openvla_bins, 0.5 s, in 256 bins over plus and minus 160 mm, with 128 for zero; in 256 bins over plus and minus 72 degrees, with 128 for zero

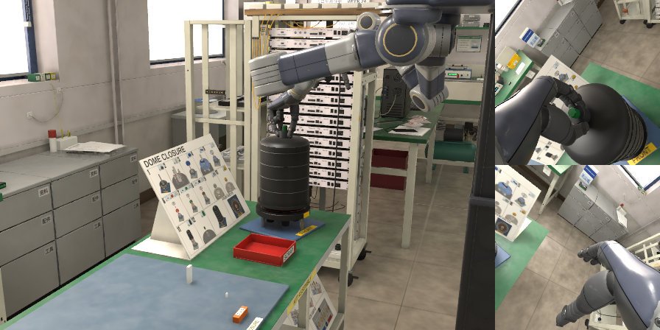R 285 -271 1817, 0 97 25, -90 -11 42, 96, tips 15 -12 123, 21 106 124, 4 106 125, -13 107 122, -28 104 102. L 114 -98 1616, 0 97 25, 68 18 -71, 23, tips 15 -28 124, 24 -65 125, 6 -66 125, -10 -41 57, -22 -41 51. Base. Camera 611, 0 -97 -25

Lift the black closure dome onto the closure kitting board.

128 128 129 128 128 128 255 128 128 128 128 128 128 128 128 128 128 128 128 128 128 128 127 127 128 128 128 128 20 128 128 128 128 128 128 128 128 128 128 127 127 128 127 128 128 128 128
